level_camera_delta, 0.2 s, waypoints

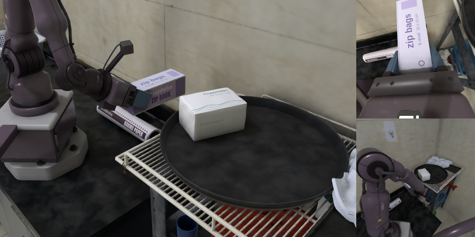R -99 388 738, 64 52 56, 66 0 -75, 57. Camera 1447, 0 52 85, 100 0 0

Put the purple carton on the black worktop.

R495563504500502501497
